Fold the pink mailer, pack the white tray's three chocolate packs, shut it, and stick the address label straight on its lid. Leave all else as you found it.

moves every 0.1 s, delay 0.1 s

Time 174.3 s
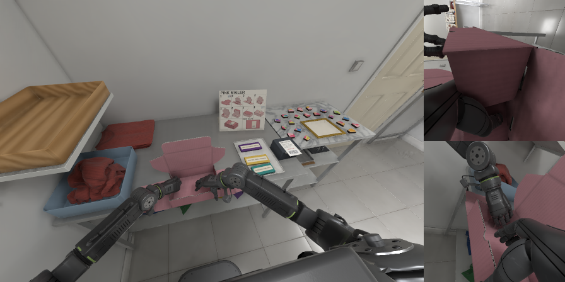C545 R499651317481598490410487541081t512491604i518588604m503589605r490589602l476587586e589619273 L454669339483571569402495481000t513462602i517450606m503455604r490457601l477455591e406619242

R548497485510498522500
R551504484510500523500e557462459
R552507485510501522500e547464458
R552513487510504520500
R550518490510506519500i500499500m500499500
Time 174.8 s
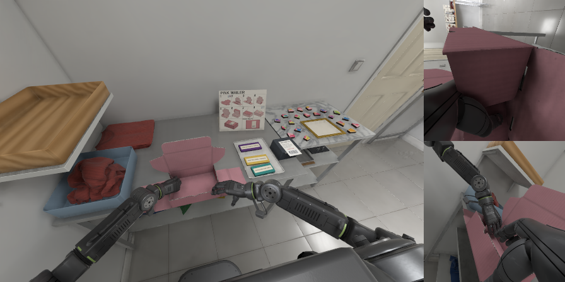C545 R517651311453588503418455536081t512491604i518589604m503589605r490589602l476587586e610606256 L454669339483570569402495481000t513462602i517450606m503455604r490457601l477455591e406619242

R547529492511510515500i499500500m501500500r500501500
R544541494511513512500t500501500i500499500m500499500r500499500
R541553495510516508500t500499500i500501500m500501500r500501500l500501500
R538561495509519506500t500501500i500499500m500499500r500499500l500499500
R536565495509520504500t500499500i500501500m500501500r500501500l500501500e447531463
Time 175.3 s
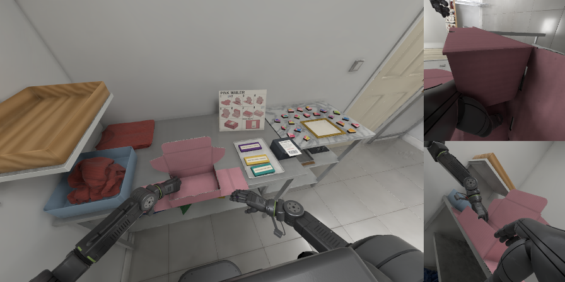C545 R535666309440577524434436540081t512491603i518588605m503589605r490589602l477586587e599616230 L454669339483570569402495481000t513462602i517450606m503455604r490457601l477455591e406619242

R534566495509521503500t500501500i500499500m500499500r500498500l500501500e446529477
R534567495509520503500t500498500i500501500m500501500r500501500l500503498e448527492
R533566495508520503500i500501500l500501499e451526506
R525552496506516502500e463520512
R514532498
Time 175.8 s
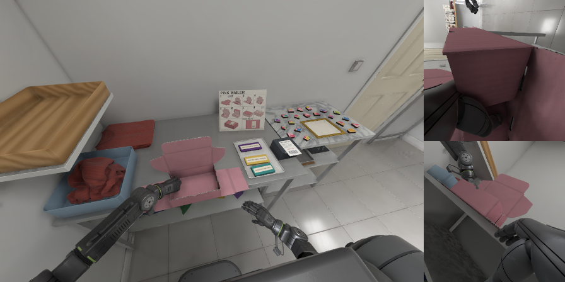C545 R548691308446568549450427547081t512489603i518589604m503589605r490590602l477585587e579627227 L454669339483570569402495481000t513462602i517450606m503455604r490457601l477455591e406619242

R505514499501505499500
hold
hold
hold
hold
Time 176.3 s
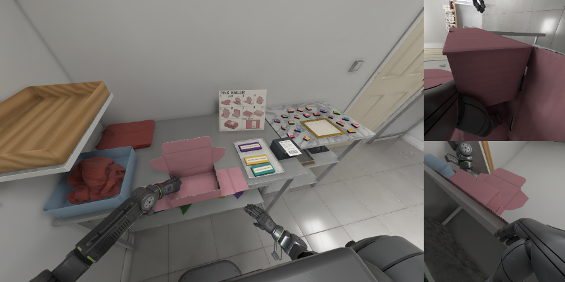C545 R550695308449568552452427548081t512489603i518589604m503589605r490590602l477585587e576628228 L454669339483570569402495481000t513462602i517450606m503455604r490457601l477455591e406619242

R500501501
Rt500499500i500502499m500501500
Rt500493497i500509496m500506497r500503499l499504498
Rt499487493i500516491m500513493r500508496l499507496
Rt500483488i500518488m500515490r500516490l498513490
Rt499487489i500514489m500514489r500517488l498514488
Ri500509492m500510492l498513487
Rt499497497i500506494r500506494
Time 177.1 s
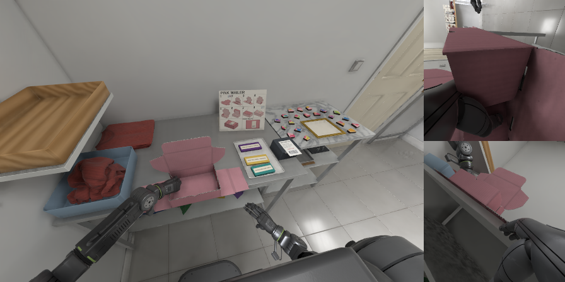C545 R550695308449568552452427548081t512471591i517607594m503607594r490607592l475598578e576628228 L454669339483570569402495481000t513462602i517450606m503455604r490457601l477455591e406619242

Rt501498498i500502497r500503497
Rl499503496
R499501509500501501500
R497501520501501501500t501500500
R495501531502502502500
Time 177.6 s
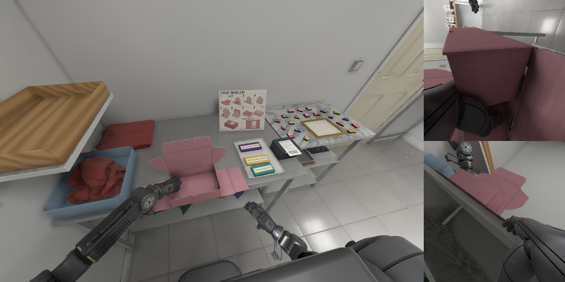C545 R550695309448568552452427548081t512469589i517610590m503611591r489611588l474604571e576629230 L454669339483570569402495481000t513462602i517450606m503455604r490457601l477455591e406619242

R494501536502502502500
R494501537502502502500
R494501537502502502500
R496494529
R498485518t500501501i500499501m500499501r500499501l500500501e504499501
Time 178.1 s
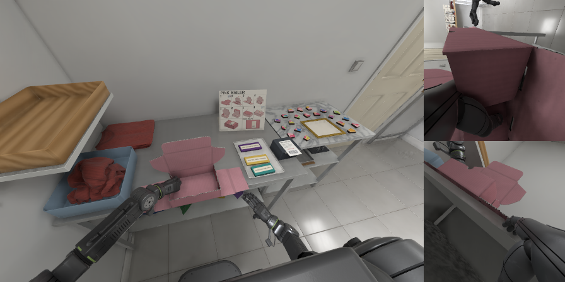C545 R548695323448565556456424547081t513469589i518610590m503611591r489611588l474605571e572631242 L454669339483570569402495481000t513462602i517450606m503455604r490457601l477455591e406619242

R500472509501497501500t500502502r500498502e516494489
R501462505501491501500t500506504i500496502m500498501r500494505l502496504
R499456505502485502500t500512508i500493504m500496502r500494505l502496504
R495455506502482502500t500519511i500489506m500494502
R491459506501484502500t500520510i500489506m500494502
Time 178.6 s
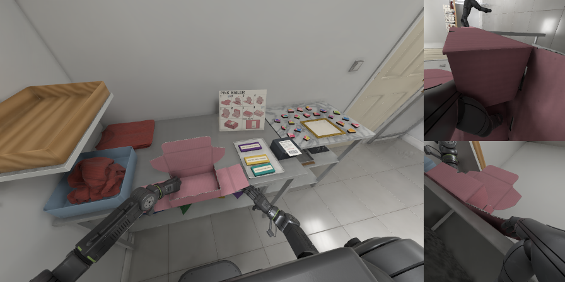C545 R547682327442563551452422541081t513477595i517604593m503606594r490605593l476601575e581628239 L454669339483570569402495481000t513462602i517450606m503455604r490457601l477455591e406619242

R490465505500487501500t500518508i500491505m500496502r500498501l500499502
R489470504499489499500t501514504i500493503m500497502r500497502l501498502
R489472504499491499500t501512502i500494502m500497502r500496503l501497504e519490505
R488473505499491498500t500505500i500497502m500497502r500495503l500496504
R487475505499492498500t500509501i500494503m500496503r500495503l500496504
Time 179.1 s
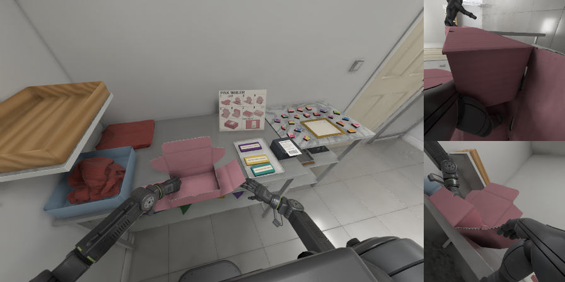C545 R543668328434564540446423533079t514502605i517591600m503597598r490601596l476598578e590624241 L454669339483571569402495481000t513462602i517450606m503455604r490457601l477455591e406619242

R485477505499492498500t500509501i500494503m500496503r500495503l500496503
R482479505499493498500t500510500i500492503m500495503r500495503l500496503
R480479505499493498500t500513500i500489505m500489506r500494504l500494504
R479480505498493497500t500512500i500488505m500490505r500490503l500492506
R478481507498494497500t500511499i500485502m500485502r500487502l500490506
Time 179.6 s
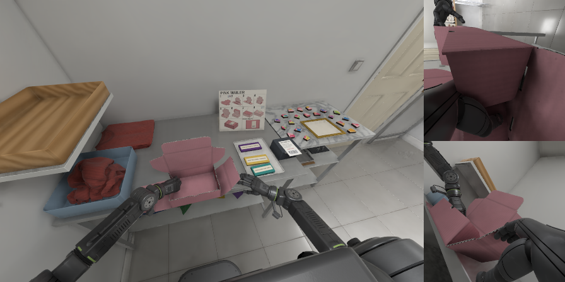C545 R536659329432566532440425528054t514517606i517579606m503586604r490593601l476590584e594622245 L454669339483570569402495481000t513462602i517450606m503455604r490457601l477455591e406619242

R477483508499494497500t501515496i500484499m500485500r500485501l501489506
R475486511499494498500m500490499
R473487513499494498500t499480500i501505499m500498500r500492500l501492503
R472489514499494498500t498472501i501513499m500506500r500499500l500498501e498498526
R471489513499494498500i501513499m501509500e497498527
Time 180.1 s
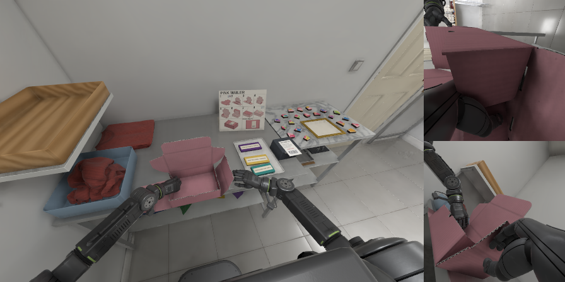C545 R527653333432569525435428524034t514521604i517565606m503569605r490575602l477576591e595621253 L454669339483570569402495481000t513463602i517450606m503455604r490457601l477455591e406619242

R476492510500495498500i500511499m501508500
Rt500496500i500509499
R492498503500499499500i500508499
Rm500503500
Ri501507500
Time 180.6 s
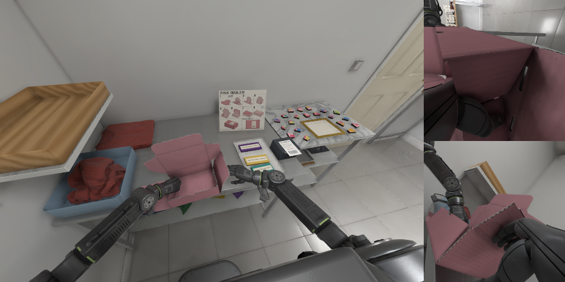C545 R520650336432570521433429521060t512503604i517575605m504577605r490576602l477577591e594620259 L454669339483570569402496481000t514464602i517451605m503456603r490457601l477455591e406619242

hold
R500502501
R508505501500502500500m500500501
R516509501500503501500m500499500
R522512501501504502500m500498500
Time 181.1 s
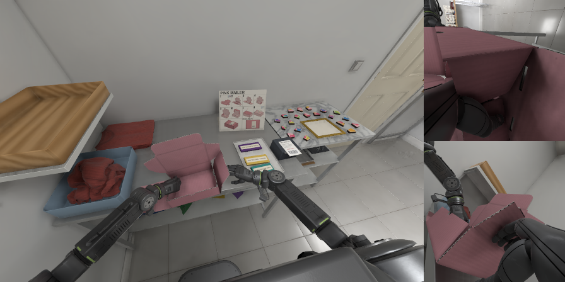C545 R522651336432570522433429522062t512503604i517576606m504578606r490576602l477577591e594620257 L454669339483570569402496481000t514463602i517451605m503456603r490457601l477455591e406619242

R524513500501504502500m500498500
R525513500501504502500
R523512499500504502500m500499500
R516508499i501502499
hold
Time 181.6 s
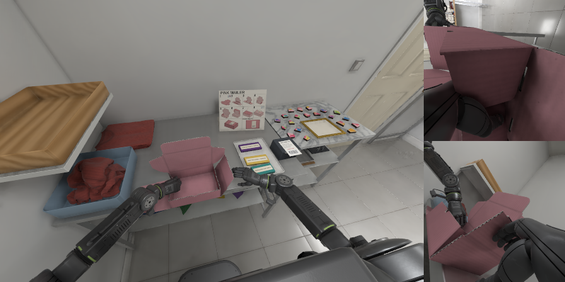C545 R531656336432568526436427525063t512503604i518580605m504576605r490576602l477577591e594621253 L454670338483571568402495481000t514463602i517451605m503455603r490457601l477455591e406619242

Ri501499500
Ri500499500
Ri500498500
Ri500498500
Ri500498500
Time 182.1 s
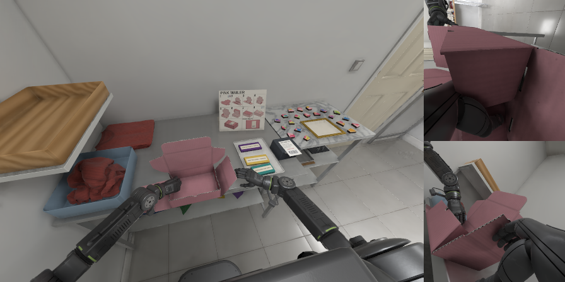C545 R532656335432568526437427525062t512503604i518578605m504576605r490576602l477577591e594621253 L454670339483571568402495481000t514463602i517451605m503455603r490457601l477455591e406619242

hold
R498500500i500499501
hold
hold
hold
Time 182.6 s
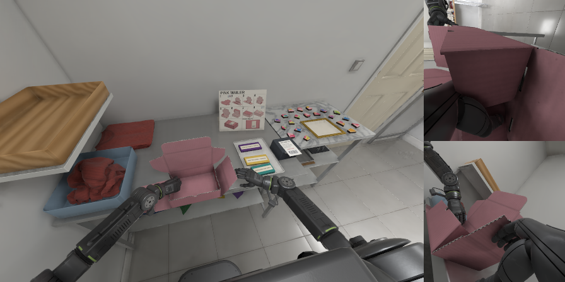C545 R532656335432568526437427525060t512503604i518575606m504576605r490576602l477577591e594621253 L454670339483571568402495481000t514463602i517451605m503455603r490457601l477455591e406619242

R491497499500499499500 L500508499
R483494499500497498500 L501509499
R475492500500496498500
R472492501499495498500i499500499e500499513 L501509499
R472495502499495498500e498499516
R473496503499495498500i500502499
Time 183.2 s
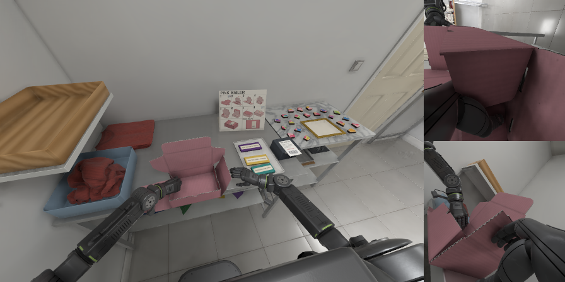C545 R525654335432570523434428523059t512503604i517573605m504576605r490576602l477577591e593621257 L455670339483571568402495480000t514463602i517451605m503455603r490457601l477455591e407620242

R481498502500496499500
R489499501i501504500
hold
Ri500505500
Ri500506500
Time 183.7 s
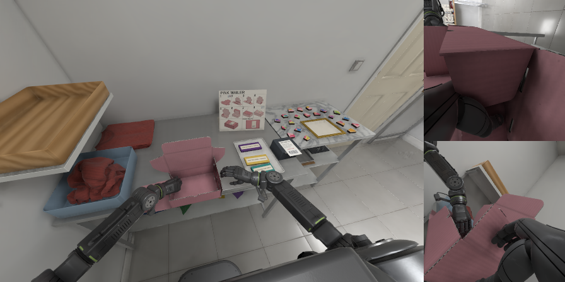C545 R519653336432570520432429520059t512503604i517573605m504576605r490576602l477577591e592621259 L455670339483571568402495480000t514463602i517451605m503455603r490457601l477455591e407620242

hold
R495500502500497498500t500501500m500499500r500499500l500499500
R489501506501492496500i501505500
R482503509502488494500
R477506509504487493500
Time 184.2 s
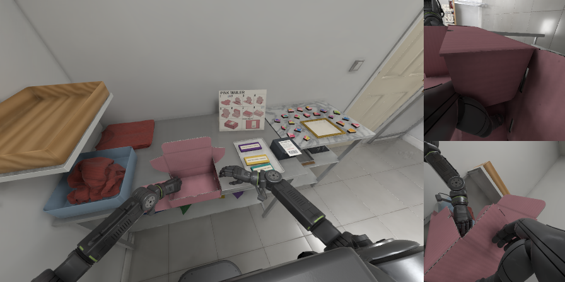C545 R517653337433572518430430516060t512503604i518576605m504575605r490575602l477576591e591621264 L455670339483571568402495480000t513463602i517451605m503455603r490457601l477455591e407620242

R475510508506487492500t500503500i500500501r500498500l500499501
R475515508507488492500t500510500i500496500m500497500
R476517508508490490500t501518499i500491500m500495500 L500508499
R477517507509492486500t501522497i500487499m500493499 L500505499500501500500
R479515507510494481500t501512498i499490499r500493500l500493500 L500503499
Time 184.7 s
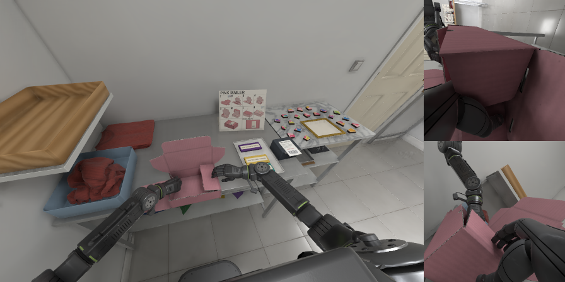C545 R509658340438577513422437498043t513516604i518572605m504572605r490574602l477575592e584621274 L455670339483571568402495480000t513463602i517451605m503455603r490457601l477455591e407620242

R483515507510495478500t499488501i499500500m500499500r500497500l500499500 L500501499500500500500
R485515508510495477500t500500501i500498501m500500501r500496500l500497500 L501500499
R488514508509495477500t501507500r499495500l500495500
R493511508508496479500i500495500 L501500499
R497510506506496482500t501513499i500497500m500498500
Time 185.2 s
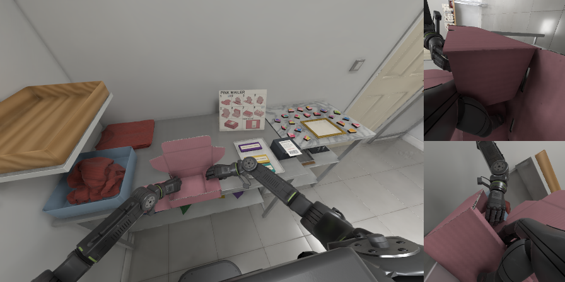C546 R504664343462590520408464484044t513513604i517569606m504569605r489567602l477568592e583617282 L455669338482571568402495480000t514464603i518451605m503455603r490457601l477455591e407620241

R498510506505497485500t501513498
R499510505504497486500t500514498i500498500
R499509504503498487500i500497499m500499499
R500507502502499489500t500512497i500495499
R501505501501499490500t500514497i500494499m500497499r500499500
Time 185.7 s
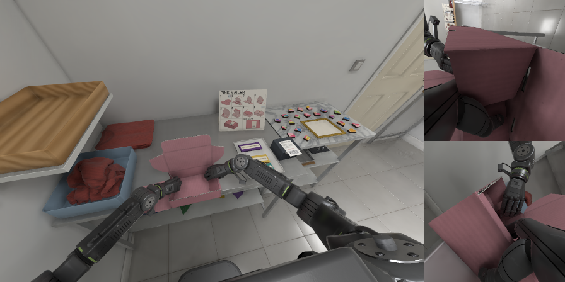C546 R504668345481595524403486479035t514519604i517567605m504567605r489565602l477566592e581615287 L455669338482571568402495480000t514464603i518451605m503456603r490457601l477455591e407620241

R501504501501500491500t500514497i500494500m500497500r500498500l500498500
R501504500501500490500t500514497i500494500m500497500r500497500
R501504500502500490500t500514497i500494500m500497500l500497500
R501504500502500490500t500515496i500493499m500496500r500497500l500497500
R501504501501500491500t500515496i500493499m500496500r500497500
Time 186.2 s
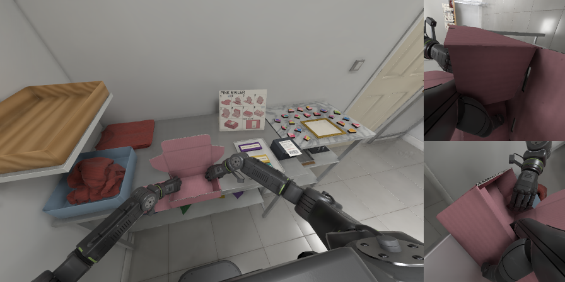C546 R506669346495596526402500479023t514527603i517561605m504563604r489562602l477563592e580614289 L455669338482571568402495480000t514464603i518451605m503456603r490457601l477455591e407620241

R500503501501500493500t501516495i500493499m500496500r500496500l500497500
Rt500516494i500494499m500496499l500497500e497497506
R499502499500500498500t500516494i500494499m500496499r500497500l500497500
R499501499500500500500t501518493i500494499m500496499l500497500
R499500499500500503500t501518492i500493498r500498500
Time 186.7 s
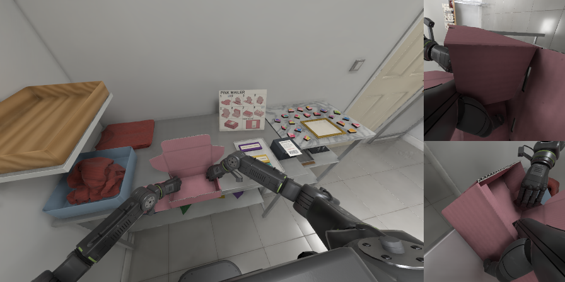C546 R507670346503596527403509479012t514532602i518555604m504557604r489557602l477559592e579612291 L455669338482571568402495480000t514464603i518451605m503456603r490457601l477455591e407620241

R499500499500500506500t501519492i500492498m500497500r500498500l500498500
R499500499499500507500t501520491i499492498m500497500r500497500l500498500
R499499499499500508500t501520490i499493498m500497499 Lt499485493i500510496m501501500
R498499499499500508500t502522489i499491497m500497499r500498500l500497500
R498499499499500507500t502522489i500490497m500496499r500498500
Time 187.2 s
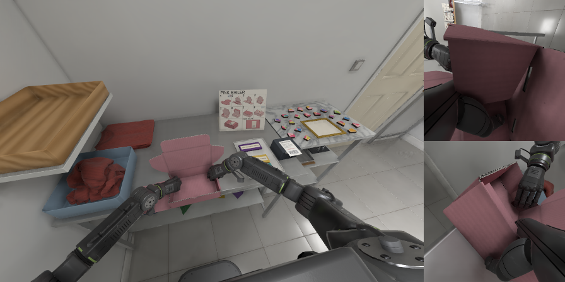C546 R507670346496596527402502479005t513535602i517552604m504553603r489554603l477556592e581613289 L454669338482571568402495480000t514464603i518452605m504456604r490457601l477455591e407620241

hold
Ri500491497m500497499r501495498
hold
Rt502523488
hold
R498500498501500502500t502520490i500493497m500498499r500497499
R498500498508500503500t501517492i500495498m500499499
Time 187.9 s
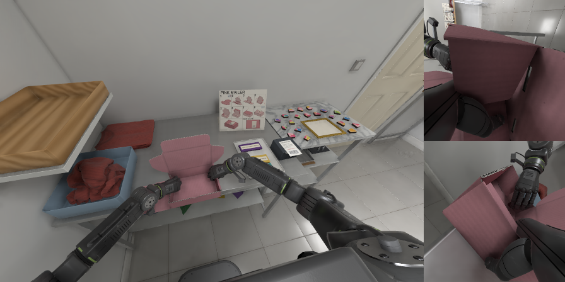C546 R507670346492596526402498478005t513535602i518551604m504552604r490552602l477553592e581613289 L455669338482571568402495480000t514464603i518452605m504456604r490457601l477455591e407620241

R498500498515500505500t501514494i500496499r500498499
R498500497521499506500t501513495i499497499m499500500
R498500497522499506500t500512495i499498499m500501500
R499505498517499507500t499511496i500499500r500499500
R500510498509500507500t497512495
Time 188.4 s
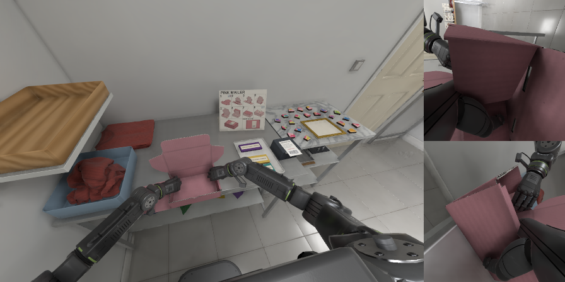C546 R507669347487588545403497478007t516532603i517551604m503553603r489551602l477553592e586615283 L455669338482571568402495480000t514464603i518452605m504456604r490457601l477455591e407620241

R501515498t496512495i500501500r500501500
R501517498t498513495i500497499m500500501r500498500
R501517499
R501516499i500498499r500499500
Rt500513496
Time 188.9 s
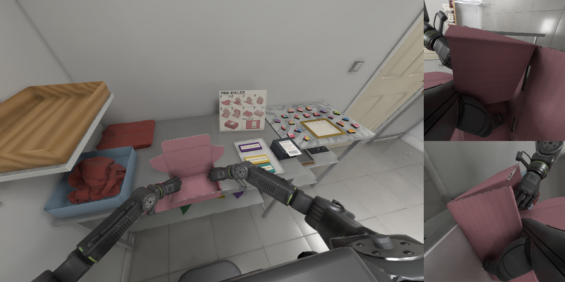C545 R507670348485587547402495479008t514531603i518549603m504553604r489550602l477553592e586616284 L455669339482571568402495480000t515464603i518451605m504456604r490457601l477455591e408620242

R501514499504497502500
R500510499505497497500t500512496
R500505499507497493500
R500503499507498493500
hold
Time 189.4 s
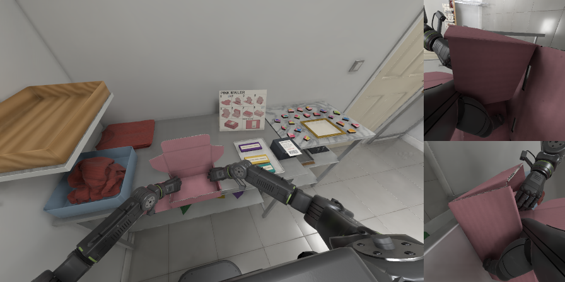C545 R507669347491587549403502478007t514532603i518550603m504553604r489551602l477553592e585615284 L455669338482571568402495480000t515464603i518451605m504456604r490457601l477455591e407620241

Rt500512496i500497500m500499500r500498499l500499500
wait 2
Rr500499500
Rt499506498i500498499 Lt499492497i499505499
Rt500501500i500501500r501500500 Lt499500500i500501500m500501500
Rt500499500m500501500r500501500l500501500 Lt500501500i500499500m500499500r500499500l500499500
Rt500499500i500502500m500502500r500502500l500502500 Lt500501500i501499500m500498500r500498500l500498500
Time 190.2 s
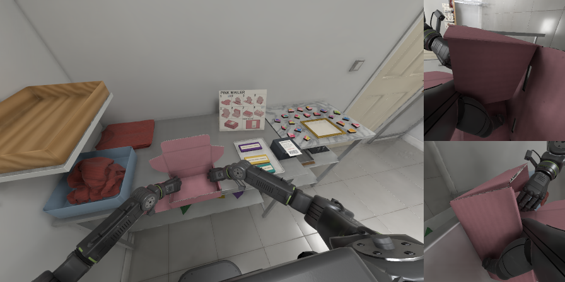C545 R507669347491586551403503477008t515531604i518551604m504552604r490550602l477553592e585615283 L455669338482571568402495480000t515466603i518450606m504456604r490457601l477455591e407620241

Rt500498499i500503500m500503500r499503500l500503500 Lt500501500i500498500m500497500r500497500l500497500
Rt500498499i500503500m500504500r500504500l500504500 Lt500502499i500497499m500496500r500496500l500496500
Rt499489500i500508501m500507501r500508500l501508500 Lt499508500i500493499m500492500r500492500l500490500
Rt498489501i500506501r500507500l500508500 Lt498511501i500495500m500492501r500492501
Rm500503501r500505500 Lt498511501i500498500r500493501l500493500
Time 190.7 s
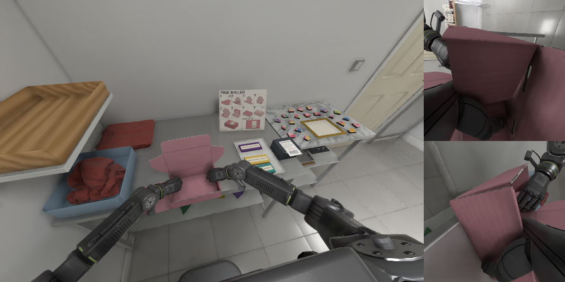C546 R506669347491585551403503477022t515524604i518557605m504559605r489557602l477560592e585615283 L455669338483571568402495480012t514471603i518445605m504449604r490450601l477448591e407620241

R501504499501500500500i500502500 Lt498508501
R501496497t499496500i500504500m500503500r500504500l500503499 L500495499t499504501i499498500m499496501r500495500l500496500
R502481493500501500500 L500486499t500501500
R502466489499502500500t499496500i500505500m500504500r500505500l500504500 L500478498499499499500t500502500i500496500m500495500r500495500l500495500
R502454486496504499500t500496500i500504500m500504500l500504500 L500474494497496497500t500501500i500497500
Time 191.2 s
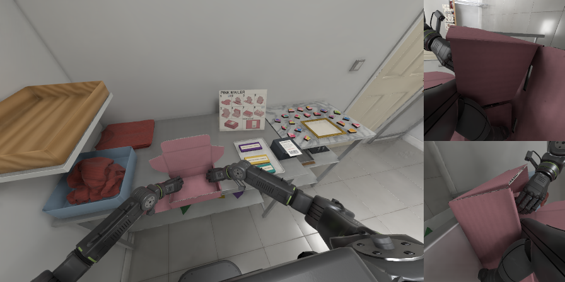C546 R507666346491586551403503478035t513516604i518563605m504563605r489564602l477565591e588614282 L455667338483571568402495480026t513481604i517442605m503442605r490442602l477440591e406619240

R496455484492506499500t500495500i500505500m500504500r500504500l500504500 L500475489494493494500t500504500i500495500m500495500r500495500l500495500
R487462485489507499500t500494500i500505500m500505500r500505500l500505500 L500478485491489491500t500503500
R475475487486507499500t500496500 L500480483488486489500t500504500i500495500m500495500r500495500l500495500
R464489490485506499500t500493500i500507500m500507500r500507500l501505500 L500482482487484488500t500503500i500497500r500497500
R461504495484505499500t500496500i500504500m500504500r500504500 L500482481486484487500t500505500i500496500m500496500r500496500l500496500
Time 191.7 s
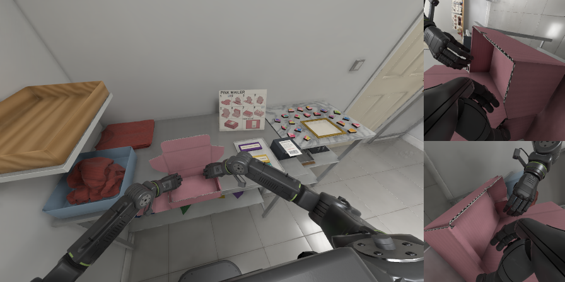C546 R502652340496592540401502485048t513509605i518570605m503570605r489570602l476573592e585613286 L455658333482580557405502468037t512485604i518435605m503436605r490435602l477434592e406620236

R466519499484505500500t500492500i499508500m500508500r500508500l500506498 L500482480487484487500m500497500r500497500
R476531504485505500500t500497500i499503500m500503500r500503500l500502499 L499482479487484487500t500505500i500496500m500496500r500496500l499496500
R485539506486504500500t500492500i500507500m500507500r500507500l500506498 L499483478487485487500i500497500r500497500
R492540507489503500500t500491500i500506501m500509500r500508500 L497487474488488485500t500504500i500496500m500496500r500496500l500496500
R496536505492502500500t500492500 L494492468491491482500t500504500i500496500m500496500r500496500l500496500
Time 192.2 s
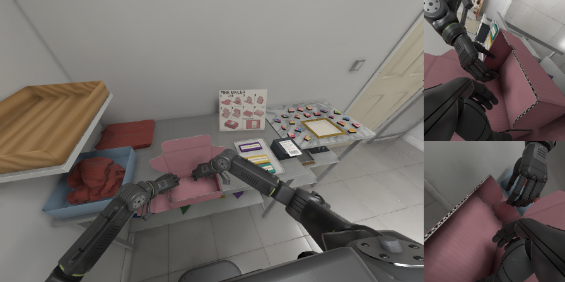C546 R491662340499598519400501491067t513499605i518579605m503579605r489579602l477578591e571617290 L455651324488592537416511447048t512491604i518430605m504431605r489430602l477428592e406621230

R498530503i500504500r500505500l499506497 L490498462494495480500t500504500i500496500m500496500r500496500l501498500
R500526500498501500500 L488502456496498477500t500504500i500496500m500495500r500495500l500499500
R500519499 L486504453498500476500t500504500i500496500l500497499e473474452
L485505452498501475500t500505500i500495500m500495500r500495500l500495498e473469453
L484509455499500476500e479470455
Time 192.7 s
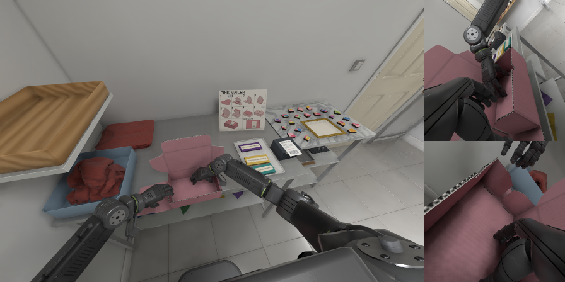C545 R490671342497599514400498493080t512493604i517585606m503585605r489586602l477582589e567618290 L451651308514594530425530441061t512497604i518424605m503424605r489423602l477423591e396613213

R501511500i501501500m501501501 L482514459500498477500t500505500i500495500m500495500r500495500l500495498e491477456
L479524464503494480500t500504500m500496500e511493454
Rt502501500i502501499 L475536470506490484500t500505500i500496500m500496500r500496500l499497499e535512452
L472549476509485489500t500504500i500497500m500496500r500496500l500498499
Rt503501501i502502499m501502501 L470558480511482492500t500503500i500497500m500496500r500496500l500497499
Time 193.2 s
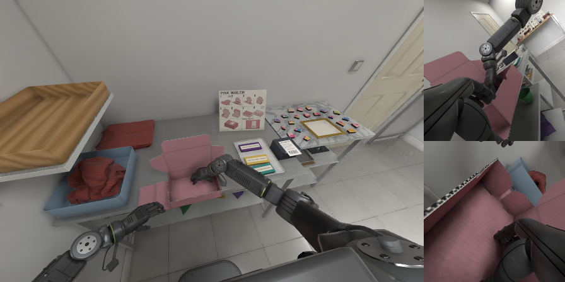C545 R490671343497599514400498493080t511492604i517584606m503584605r489586602l477583589e567618291 L444658293539585534440552439075t512504604i518417605m503417605r489417602l477417588e402611195

Rm501503501 L470564482512480494500t501504500i500496500m500496500r500496500l500497498
Rt503502501 L470567482512479495500m500497500r500497500
Rt503503501i502503498m502504501 L470568482512478495500t500503499i500497499m500496500r500496500l499496498
Ri502504498 L471568482512478495500
Ri502504498 L478556486510482496500e533522530
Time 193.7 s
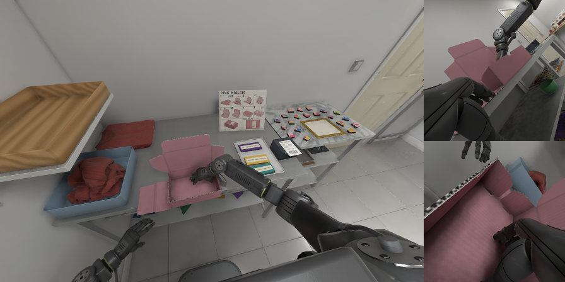C545 R490671343497599514400498493080t512492604i518584606m503584605r489586602l477583588e567618291 L431683286535573558464568436081t513509604i518413605m503411605r489411602l477414587e430625194

Rt503503501i502505497m501504501 L488536492507488498500
Rt504503501i501506497
Ri501507496m501504501 L499506500
Ri501507496 L499502501499499501500
Ri501508496m501505501
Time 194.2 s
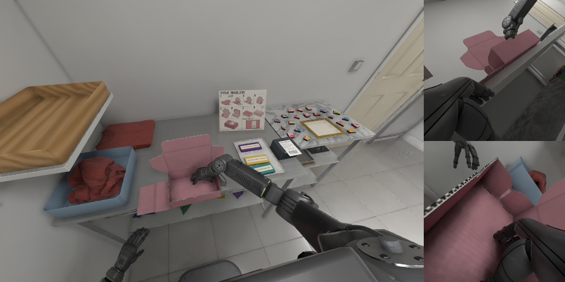C545 R490671343498599515400498493081t512493604i518587605m503585605r489586602l477584588e567618291 L426694283528567568474574438081t512510603i518412605m503410605r489410602l476412586e434629199

Rt504503501i501507496
Ri501506496
Ri500502499
Ri499496501
Ri499495502
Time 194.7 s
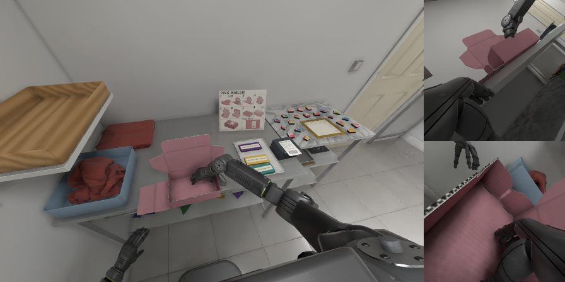C545 R490671343497599515400498493081t512493604i518588604m503585605r489586602l477584588e567618291 L426694283528568568474573437081t512510603i518412605m503410605r489410602l476412586e434629199

Rt504504501
Rt505504501m501506502
Ri500498501
hold
Rm501506501
hold
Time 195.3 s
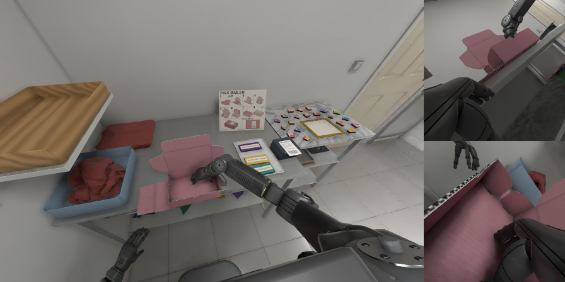C545 R490671343497599515400498493080t512493604i518586605m503585606r489586602l477584588e567618291 L426694283528568568474573437081t512510603i518412605m503410605r489410602l476412586e434629199

Rm501506500
Rt505504500
Ri499498499
hold
Rm501507500
Ri500499500m501506500
Ri500497501
hold
Ri501497502
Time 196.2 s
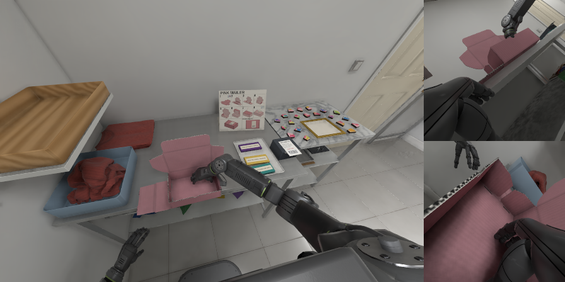C545 R490671343498599515400499493079t512494604i517585605m503586605r489586602l477584588e566618291 L426694283527568568474573437081t512510603i518412605m503410605r489410602l476412586e434629199

Ri501498502
Ri501499501
Ri501500500m501502500
Rt505503501 Lt500501500i500497499
Ri502501500m500500501 Lt501506498i500492496m500496498r500499499
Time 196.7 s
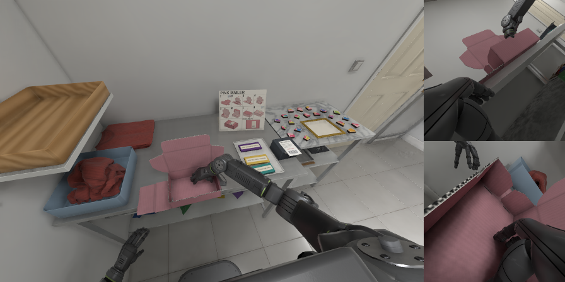C545 R490671343498599514400499493080t512493604i517583606m504589605r489586602l477584588e566618291 L426694283528568568474573437081t512510603i518412605m503410605r489410602l476412586e434629199

Ri502502500m500500501 Lt500513493i500488493m500489494r500493496l500496497
Ri502503499m500500501 Lt500517489i500483489m500484490r500489493l500493495
Rt506504501m500499501 Lt499515489i500484489m500484489r500482488l498486488
Ri502503499 Lt498509492i500488491m500490492l498485486
Ri502504498m500498501 Li500492493m500494495r500491493
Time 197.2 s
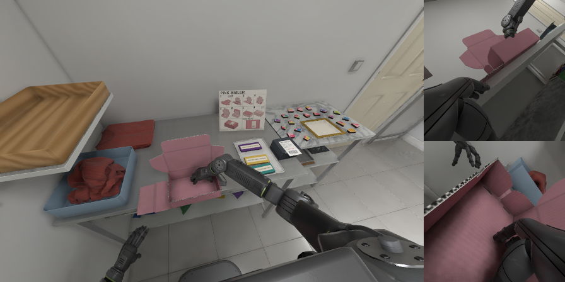C545 R490671343497599514400498493081t513492604i517583606m504588605r489586602l477584588e566618291 L426694283528568568474573437081t512530591i518395596m503392593r489393591l475399575e434629199

Ri502505498 Li500495495l499495494
Ri502505498 Lt500500499i500495494
Ri503506497m500497501 Li500496495
Ri503507497 L500501504t501500500i500497496
Ri503508496m499496501 L498501518501497499500t502500500i500500499
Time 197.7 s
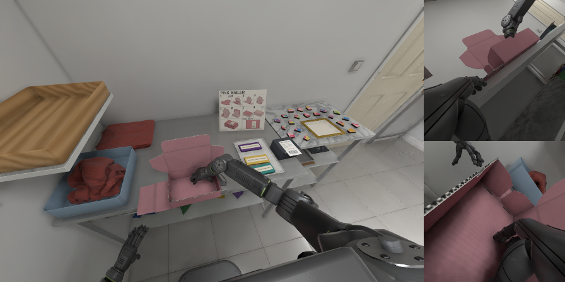C545 R490671343497599514400498493081t513492604i517583606m504588605r489586602l477584588e566618291 L426694283528568568474573437081t511531589i517389590m503389591r489389588l474394569e434629199

Ri503509496 L496502533502494499500
Ri502509495m499495501 L493502545503492499500
Ri502508495m500495501 L493500546503491499500
Rt506505501i501506496 L495491534
Ri499499501 L498480519501498499500t500499501i500502501m500501500r500502501l501502502e499499496
